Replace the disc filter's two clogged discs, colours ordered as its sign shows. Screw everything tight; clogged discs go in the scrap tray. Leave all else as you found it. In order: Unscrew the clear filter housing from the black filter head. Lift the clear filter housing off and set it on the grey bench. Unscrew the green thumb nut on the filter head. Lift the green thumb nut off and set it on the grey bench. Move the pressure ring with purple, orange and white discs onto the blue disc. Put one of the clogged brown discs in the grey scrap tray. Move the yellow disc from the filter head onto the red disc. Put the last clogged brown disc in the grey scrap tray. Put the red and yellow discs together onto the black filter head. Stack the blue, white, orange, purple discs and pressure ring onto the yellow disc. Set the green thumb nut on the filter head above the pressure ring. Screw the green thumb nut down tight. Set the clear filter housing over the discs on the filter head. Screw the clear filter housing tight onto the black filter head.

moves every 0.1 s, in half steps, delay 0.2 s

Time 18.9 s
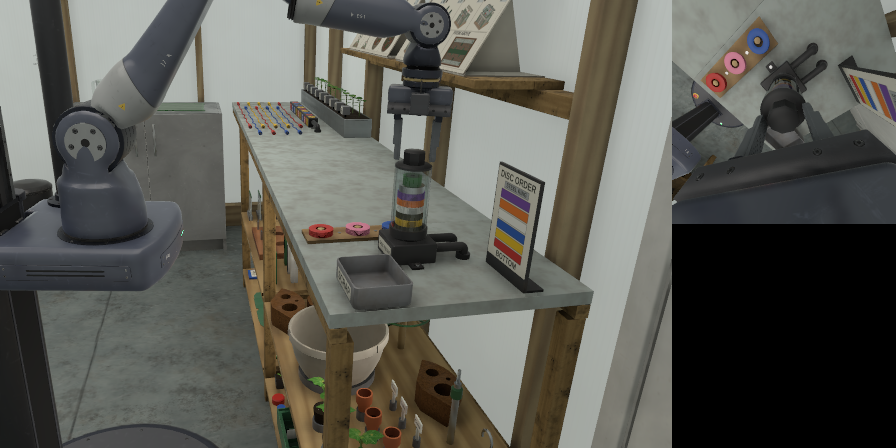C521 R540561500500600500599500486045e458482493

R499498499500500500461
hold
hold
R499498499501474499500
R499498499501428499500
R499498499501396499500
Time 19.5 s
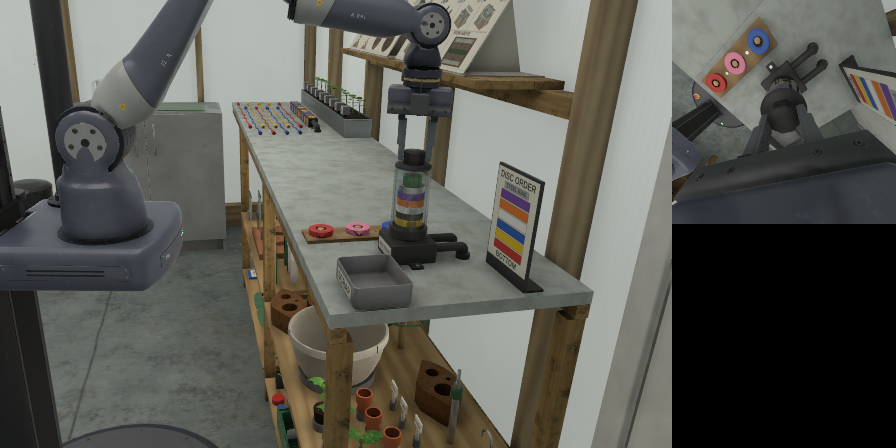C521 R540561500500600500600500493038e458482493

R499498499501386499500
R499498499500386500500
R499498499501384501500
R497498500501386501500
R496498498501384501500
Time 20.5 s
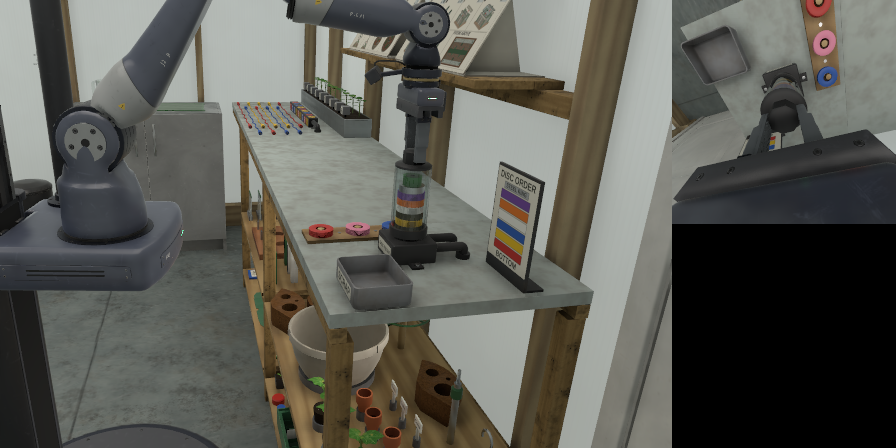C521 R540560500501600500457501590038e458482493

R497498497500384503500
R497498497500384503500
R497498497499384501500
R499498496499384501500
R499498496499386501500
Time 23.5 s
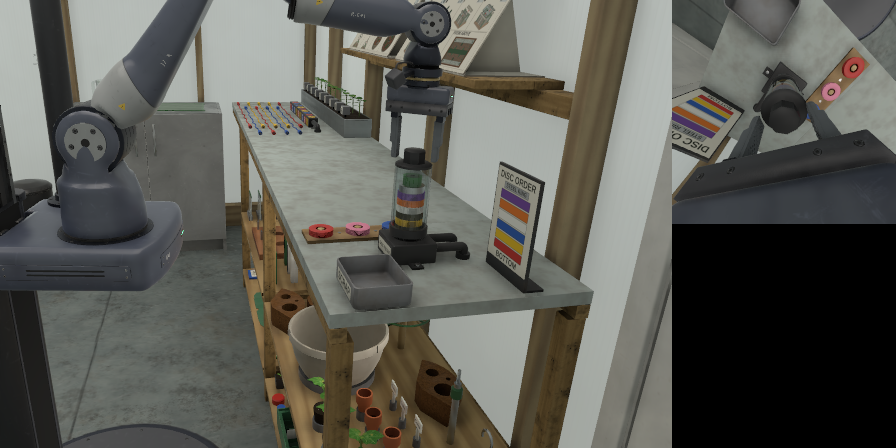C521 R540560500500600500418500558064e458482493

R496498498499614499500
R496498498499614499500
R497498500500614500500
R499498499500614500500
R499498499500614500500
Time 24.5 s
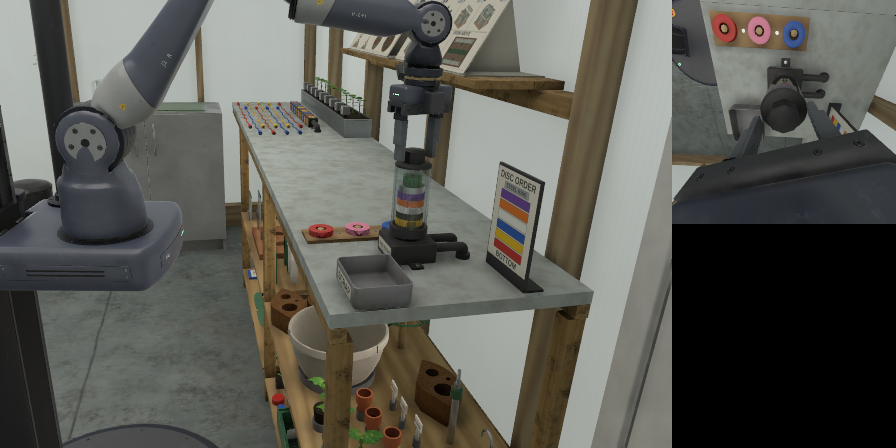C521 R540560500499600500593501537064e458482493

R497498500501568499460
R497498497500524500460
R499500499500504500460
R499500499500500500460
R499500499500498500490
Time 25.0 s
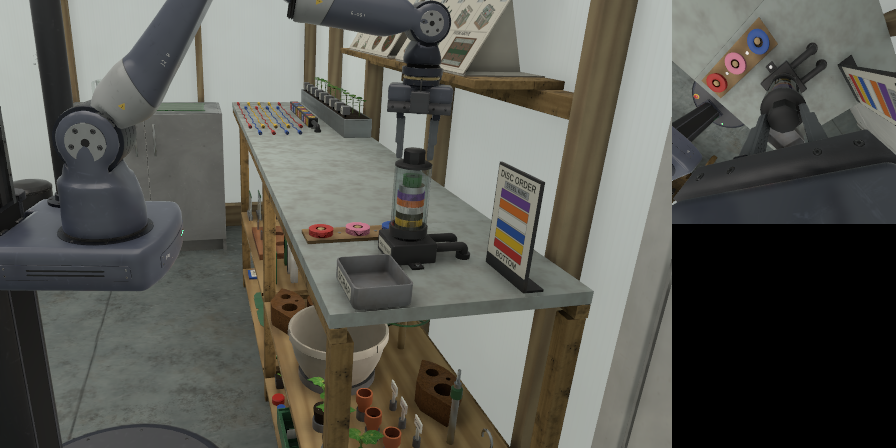C521 R540560500500600500599500486039e458482493

R499500499500492500490
R499498499500454500490
R499498499500414500500
R499498499500394500500
R497498500500392500500
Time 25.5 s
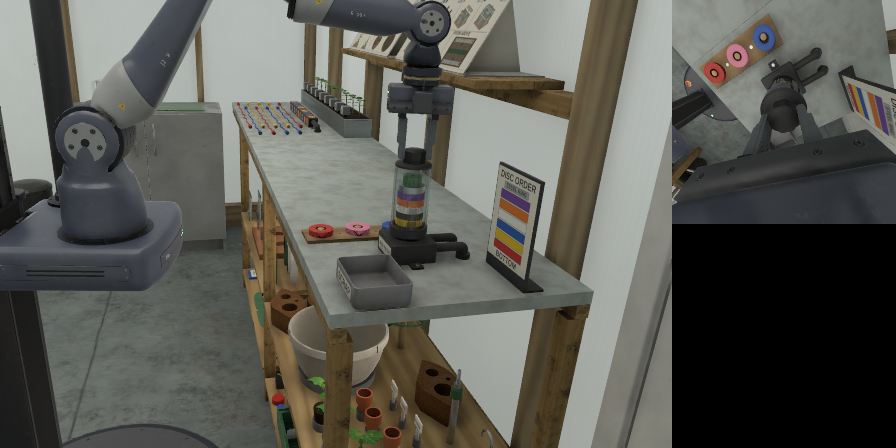C521 R540560500500600500598500519038e458482493

R497498500501392501500
R497498500501390501500
R496498498501390501500
R496498498501390501500
R496498498501392501500
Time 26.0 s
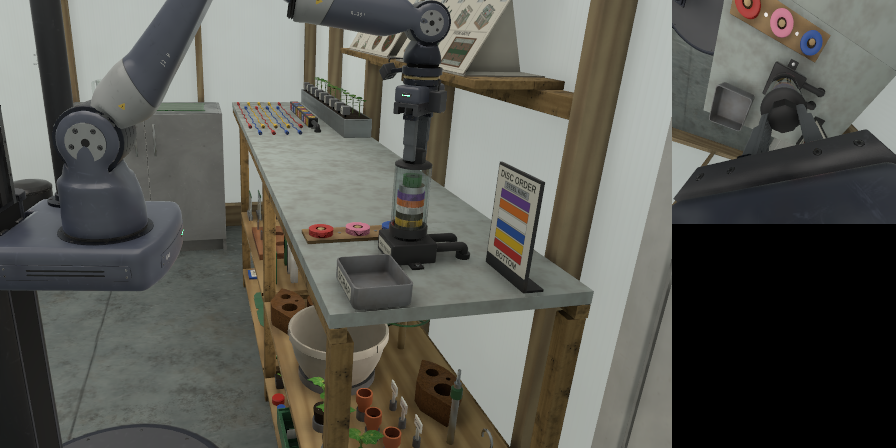C521 R540560500500600500536500593038e458482493

R496496498501390501500
R496496498500390503500
R497496497500390503500
R496494496500390503500
R496494496499390501500
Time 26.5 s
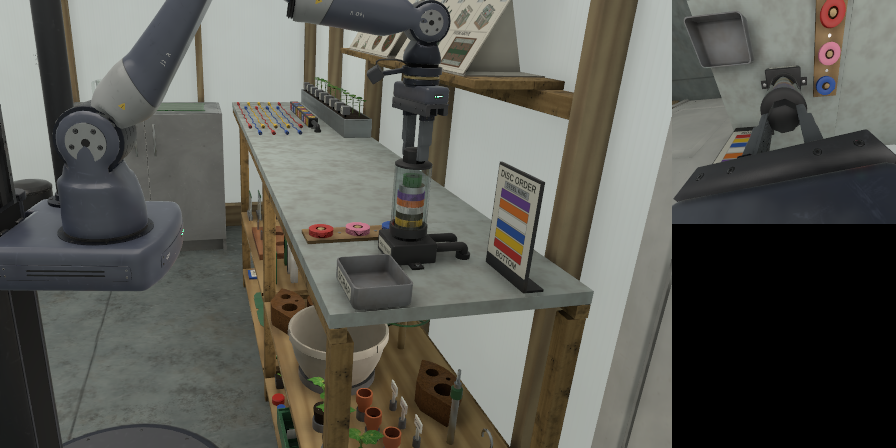C521 R540560501501600500440500580038e457482493

R496494496499390501500
R496492496499390501500
R499492496499392501500
R499492496499390501500
R499492496499390501500
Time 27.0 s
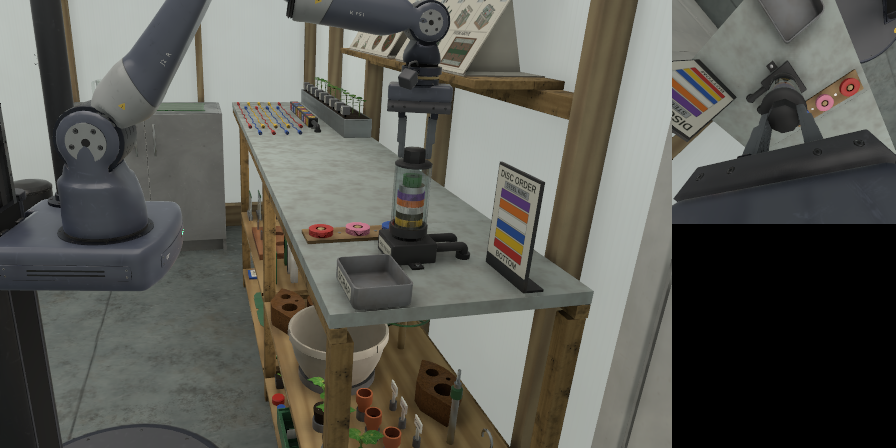C521 R540560501500600500400500491038e457482493

R499492496499390501500
R499492496499392501500
R499492496499398501500
R497498497500436500500
R499498499500476500500
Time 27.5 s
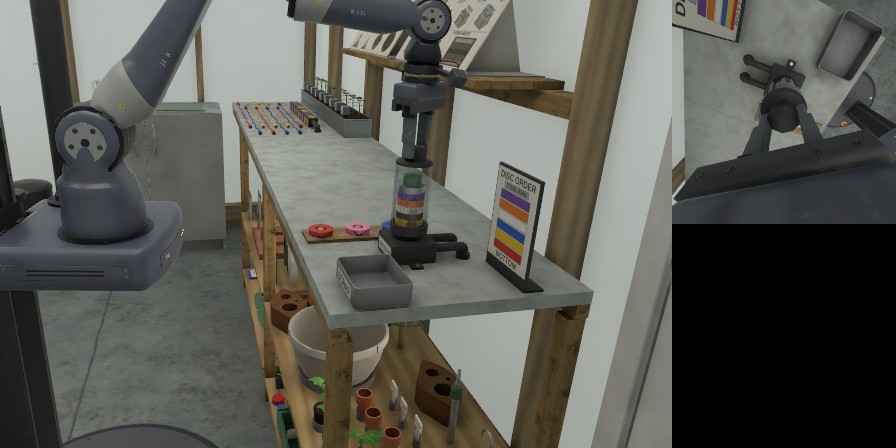C521 R540559500499600500454500411038e458482493

R499498499
hold
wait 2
R496498498
R494496497
hold
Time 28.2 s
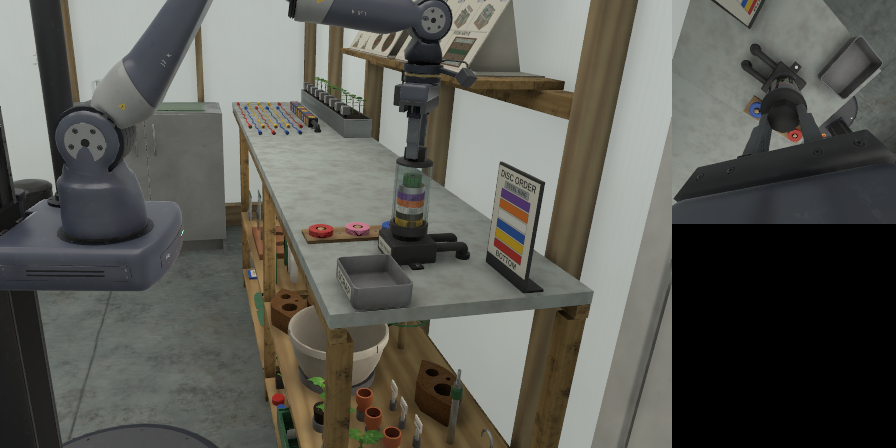C521 R540559500499600500463500407038e458482493

hold
hold
R497480500
R497460500499504499500
R499434499499518499500
R499412499500536500500
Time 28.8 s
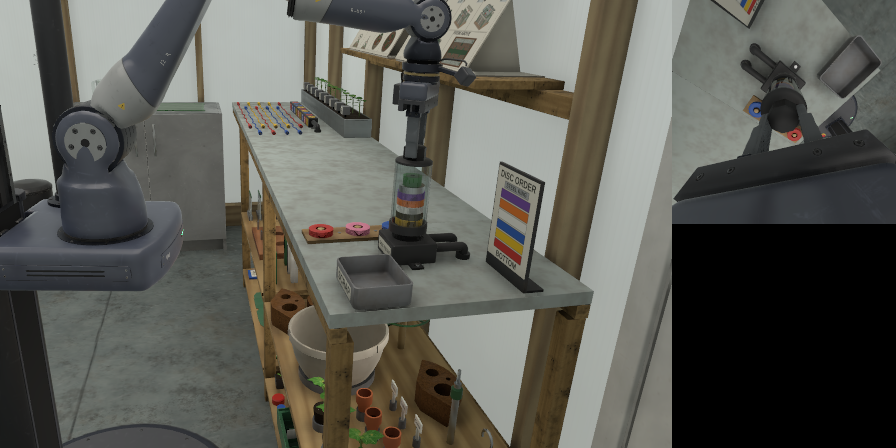C521 R540556500500600500463500407038e456481493

R499398499500560500500
R499394499500576500500
R500412494500582500500
R502432487500584500500
R505458473500584500500
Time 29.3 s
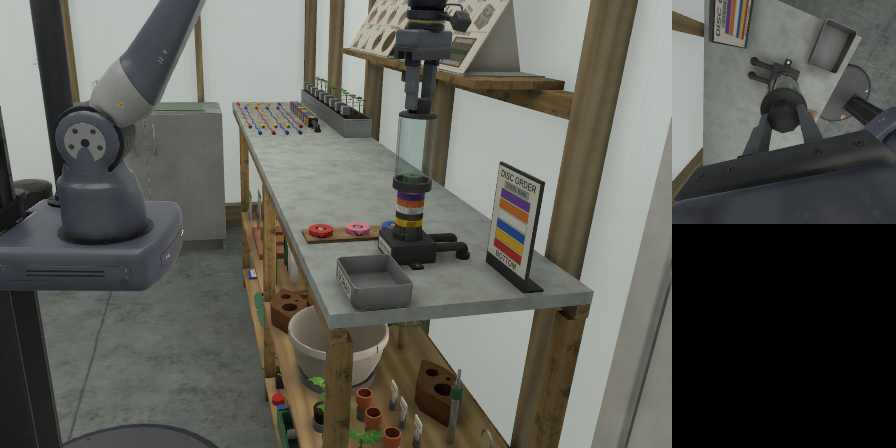C521 R540532500500600500423499436038e456481493

R511480459500584500500
R519504438500586500500
R524524420499586499500
R526548416499584499500
R524564420499584499500
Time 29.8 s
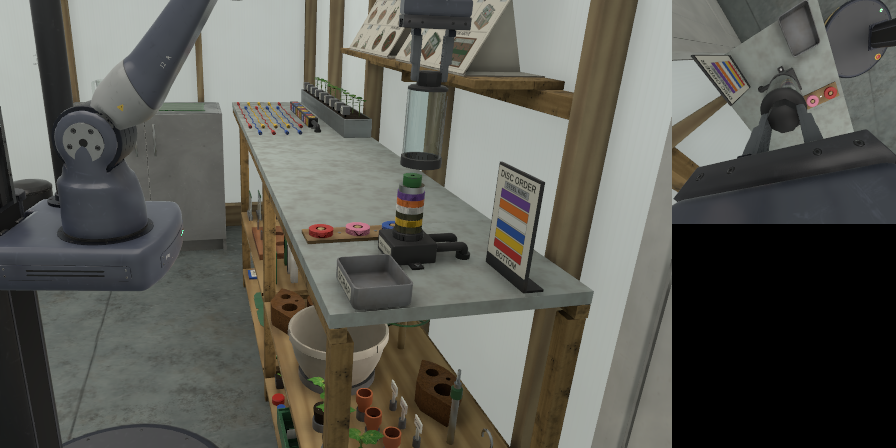C521 R543526489499600500400499510038e461485488

R519582436500584500500
R513596450500584500500
R508606465500584500500
R504608475499584499500
R501600486499584499500
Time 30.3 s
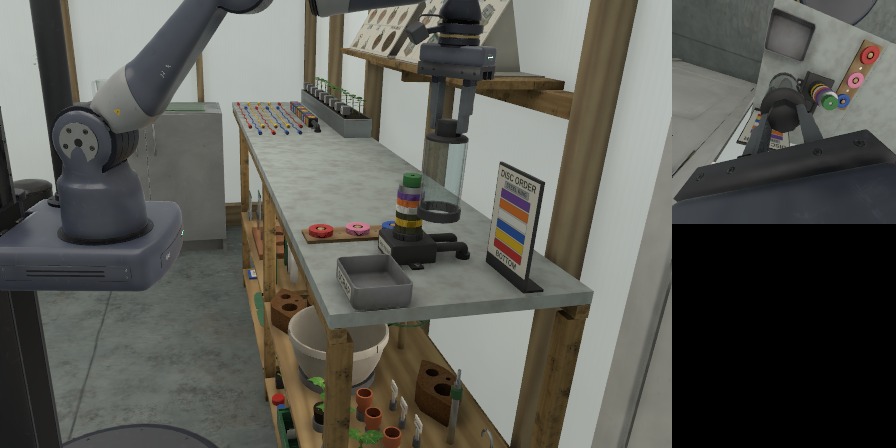C521 R549547471499600500437500577038e466489481

R499584493499582499500
R497562497500572500500
R499542499500556500500
R499520499500532500500
R499506501501510499516
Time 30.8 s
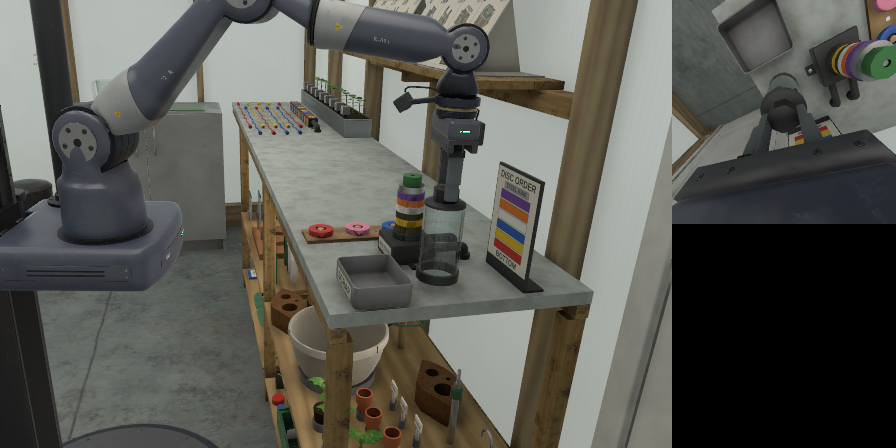C521 R550571469499600500504500600038e468493480

hold
hold
hold
hold
hold
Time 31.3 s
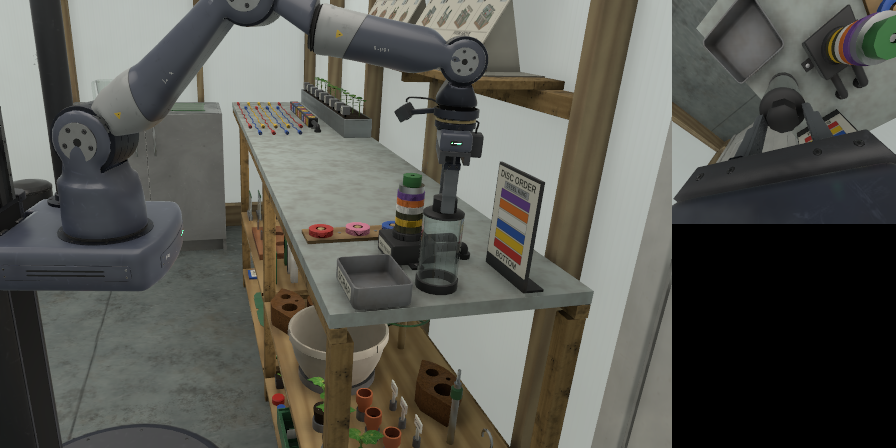C521 R550573469500600500512500599054e468493479

hold
R497480500
R497460500500504500494
R497450503500520500500
R496452507500540500500
R492460515500570500500
R489468524500594500500
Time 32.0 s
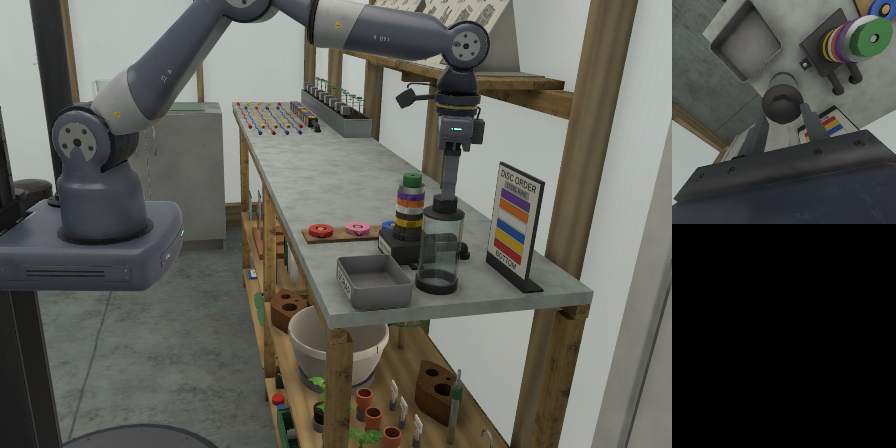C521 R550565469500600500523500597048e467491480

R485478536500604500500
R481488550500606500500
R478500561500606500500
R473510571500606500500
R473514571500606500500
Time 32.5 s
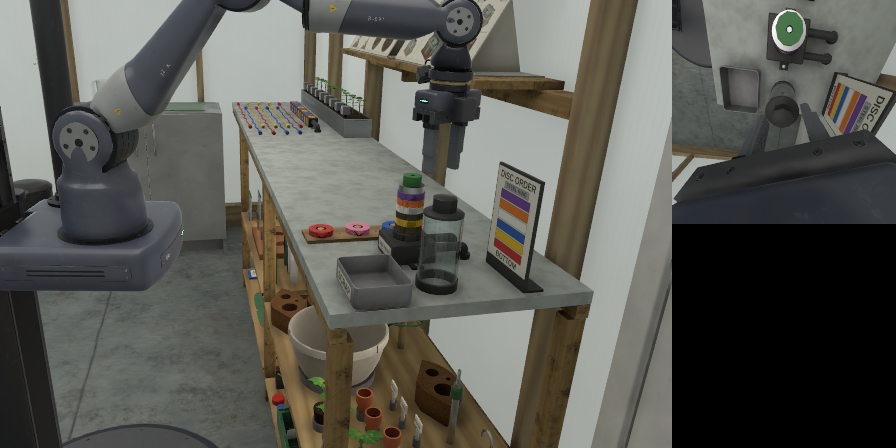C521 R547559479500600500590500544048e463486485

R475516567500606500500
R478516556500608500500
R483514543500602500500
R488512531500590500500
R491510519500568500500
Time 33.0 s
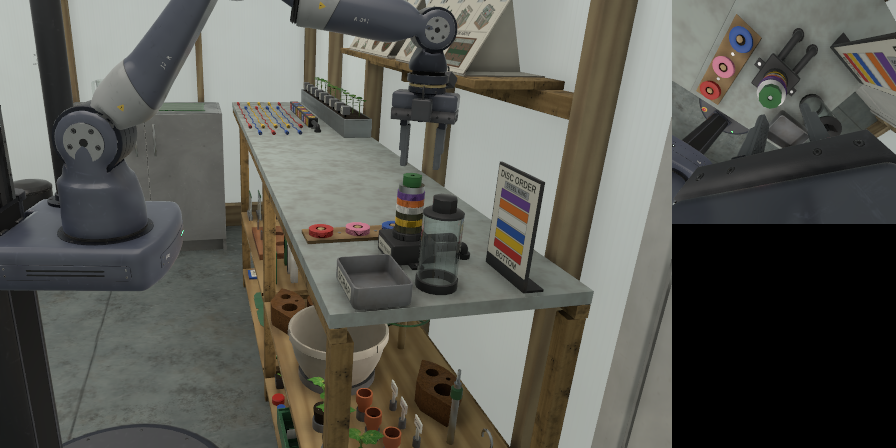C521 R541563496500600500587500450048e459483492

R494504508500538500500
hold
hold
hold
R499512499501500499500
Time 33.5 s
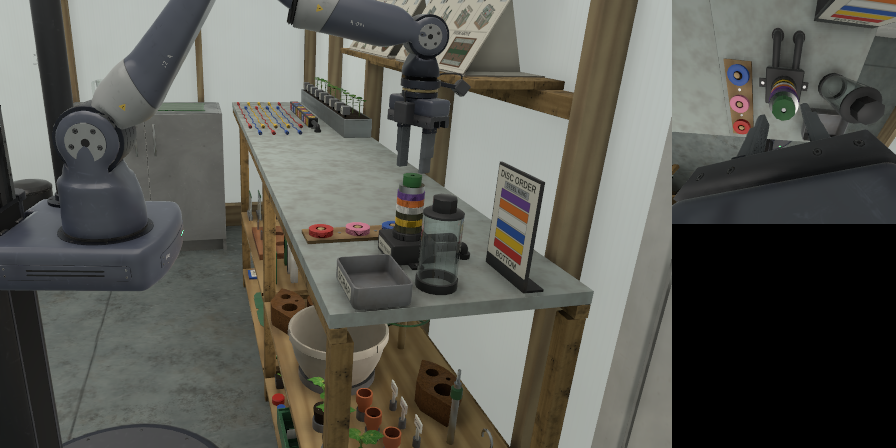C521 R540565500500600500559500419048e459483493

R501524499
R501528499
R500524500499500499460
R497514500499500499460
R497504500500500500460
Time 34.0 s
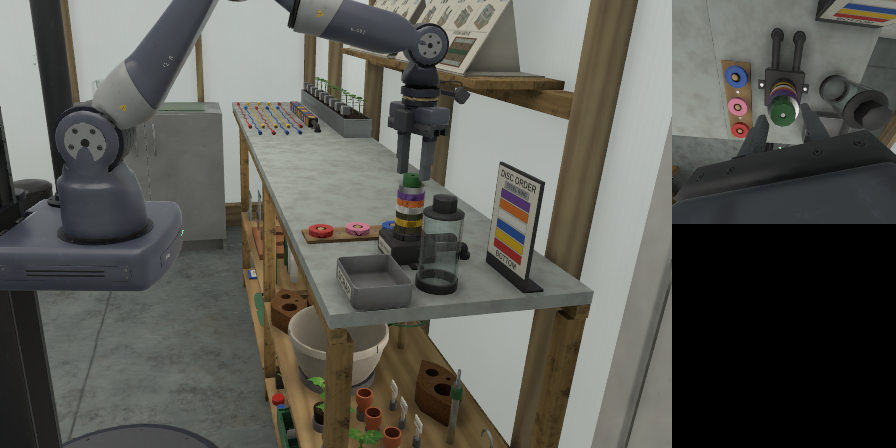C521 R540570500500600500559500419048e460484493

R497498497500500500461
hold
hold
R497498497500492500500
R499498499500452500500
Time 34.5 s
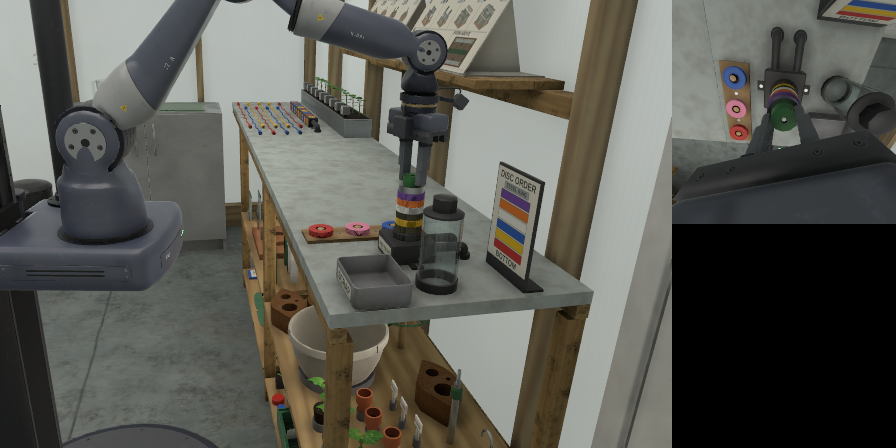C521 R540571500500600500559500419033e460484494

R499498499500410500500
R499498499500390500500
R497498497500384500500
R497498497500384500500
R497498497500384500500
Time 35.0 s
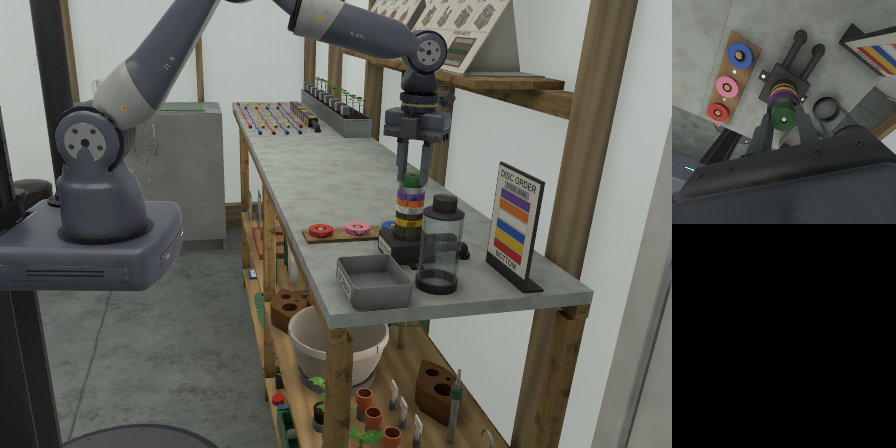C521 R540571500500600500596500471032e460484494

R497498497500386500500
R497498497500388500500
R497498497500384500500
R499498499500384500500
R499498499500386500500
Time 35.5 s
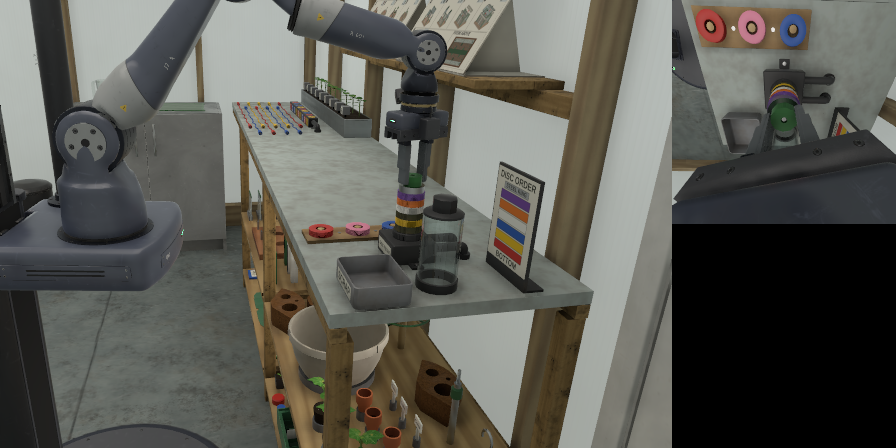C521 R540571500500600500572500570032e460484494

R497498497500386500500
R499498496500386500500
R499498496500384500500
R497498497500384500500
R499498499499388499500
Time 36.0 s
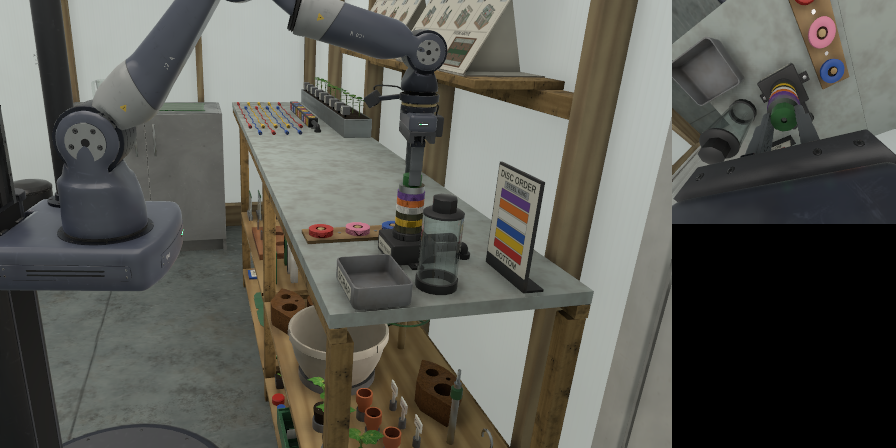C521 R540571500500600500473500596032e460484493

R499498499499386499500
R497498497499386499500
R499498496499388499500
R499498496499386499500
R499498496499384499500
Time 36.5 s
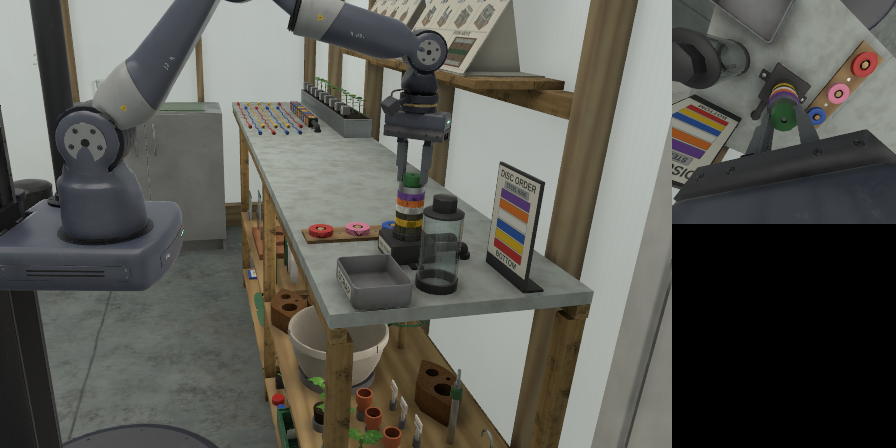C521 R540571500500600500403500525032e460484493

R499498499499386499500
R499498499499386499500
R499498499499386499500
R499498496499384499500
R499498496500394500500
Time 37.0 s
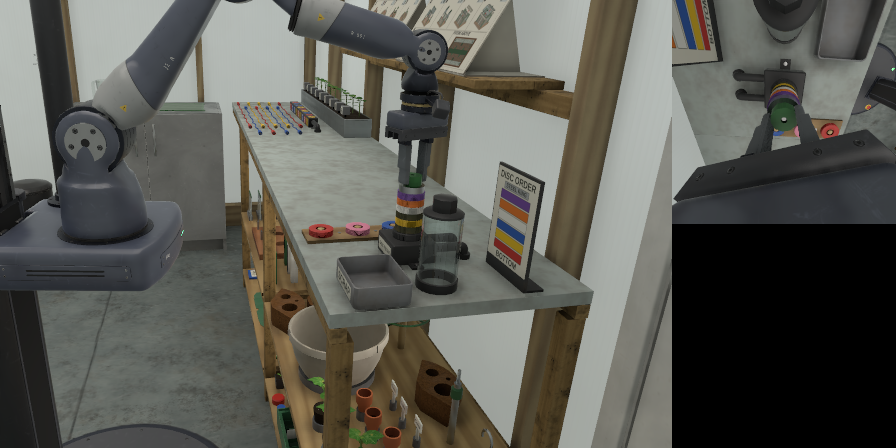C521 R540571500500600500432500427032e460484494

R499498496500434500500
R499498499501476499500
hold
hold
R497498497500502500510
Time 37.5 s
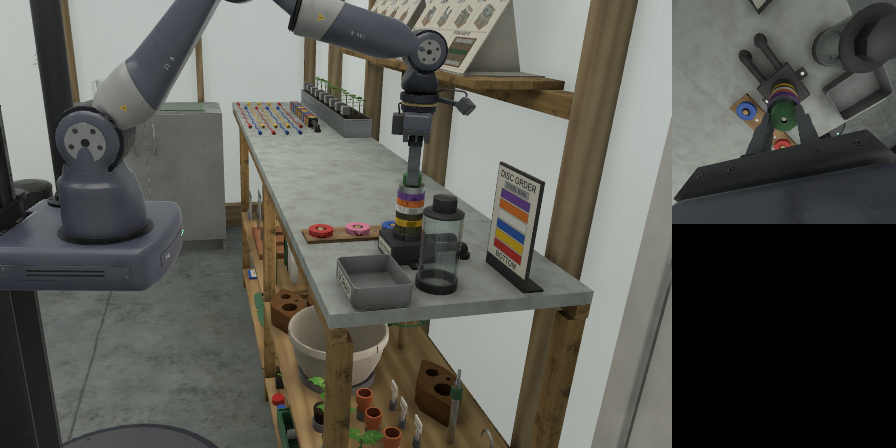C521 R540571500500600500487500401032e460484494

hold
R499498499501500499500
hold
R499498499500508500516
R499498499500548500500
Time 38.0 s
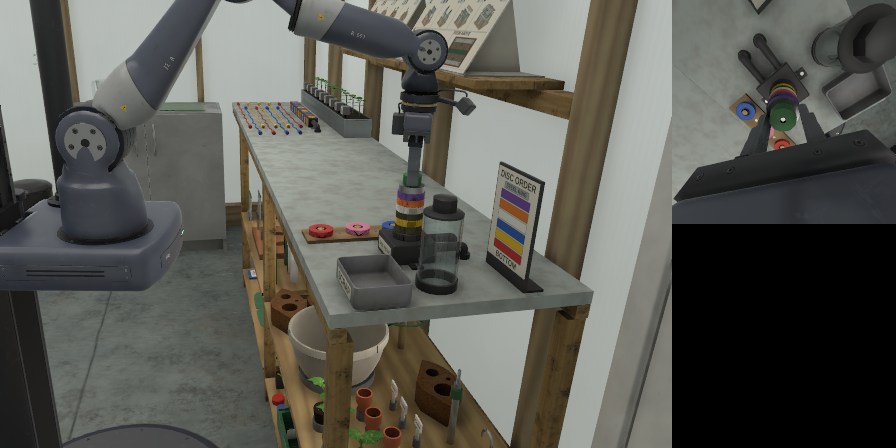C521 R540571500500600500486500401042e460484493

R497498500500590500500
R497498500500612500500
R497498500500616500500
R499500499500616500500
R499498499500614500500
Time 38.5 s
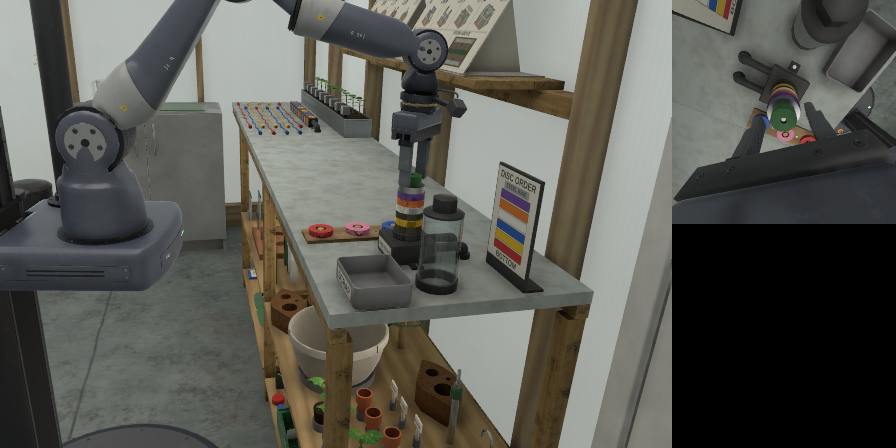C521 R540571500500600500428500431058e460484493

R499498499500614500500
R497498500500614500500
R497498500500616500500
R499498499500616500500
R499498499500614500500
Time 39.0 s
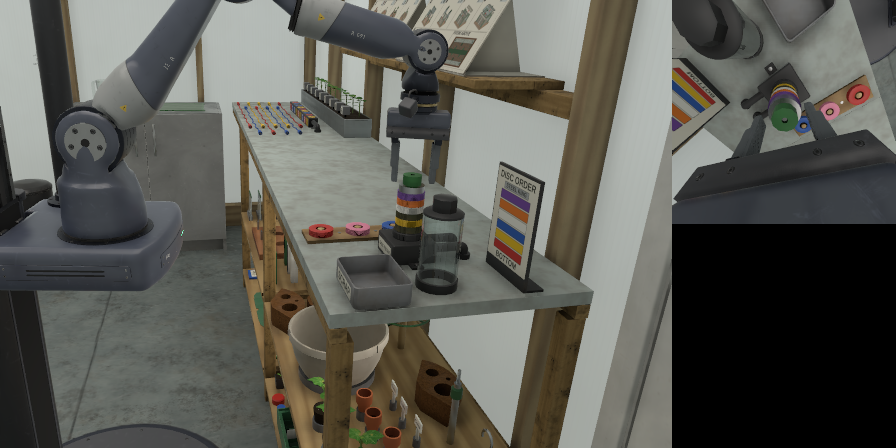C521 R540571500500600500404500530058e460484494

R497500497500614500500
R496498498500616500500
R497498500500616500500
R497498500500614500500
R499500499500616500500
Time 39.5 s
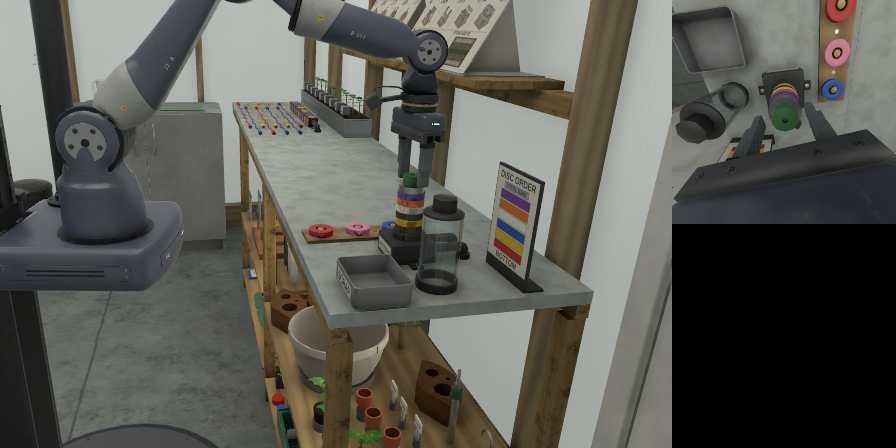C521 R540571500500600500480500598058e460484493

R499498499500614500500
R499498499500616500500
R499498499500616497500
R499498499500616497500
R497498500500614500500
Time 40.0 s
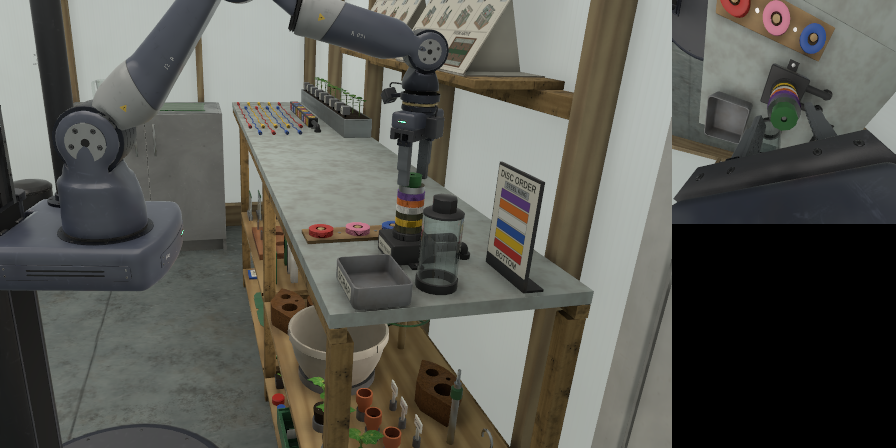C521 R540571500500600500577500564058e460484493

R497498500501606501460
R497500500500568500460
R497498497500524500460
R499498499500504500460
R499498499500500500461
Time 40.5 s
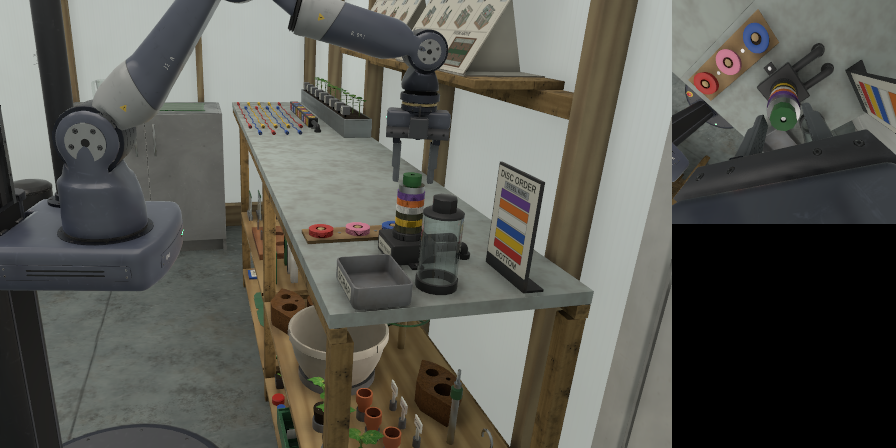C521 R540571500500600500599500486043e460484494

hold
R499500499501492499500
R499498499501452499500
R499498499499410499500
R499498499499388499500
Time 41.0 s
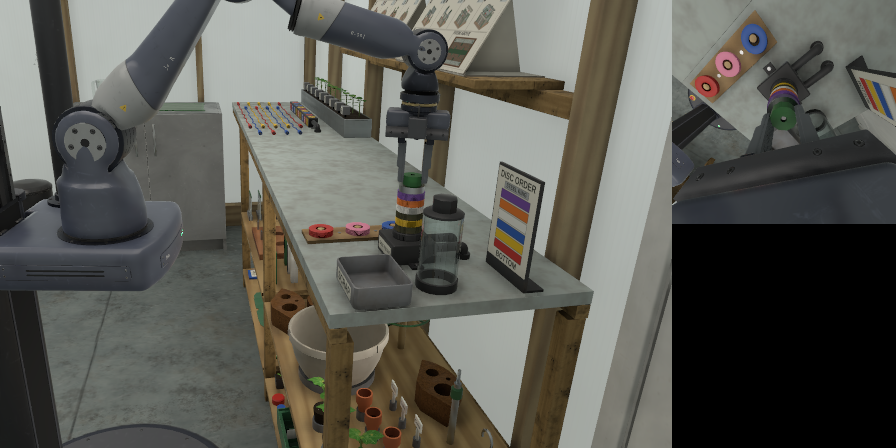C521 R540571500500600500600500492033e460484493

R499498499500384500500
R497498500500384500500
R497498500500386500500
R496498498500386500500
R496498498500384500500
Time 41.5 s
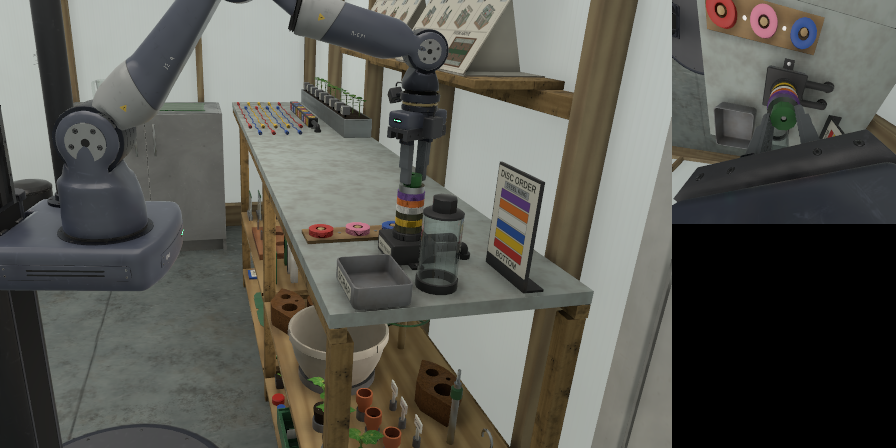C521 R540571500500600500558500582033e460484494

R497498497500384500500
R497498497500386500500
R497498497500386500500
R497498497500384500500
R497498497500384500500
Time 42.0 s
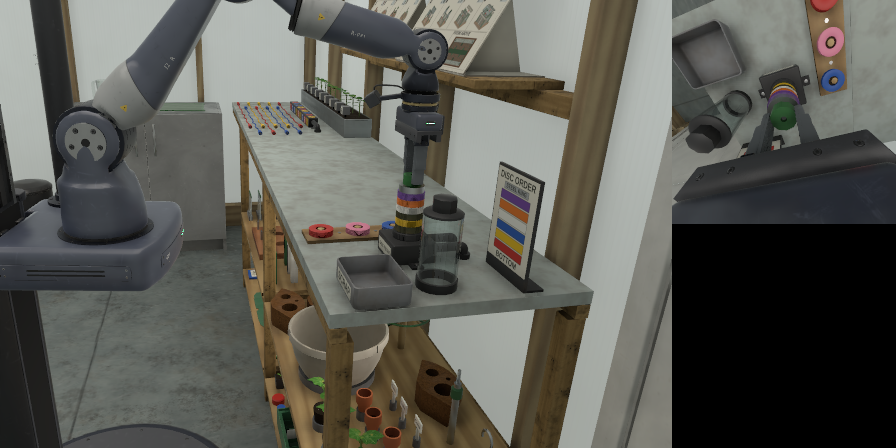C521 R540571501500600500457500590033e460484494

R496498496500386500500
R497498494500384500500
R499498496500384500500
R499498496500384500500
R499498496500386500500
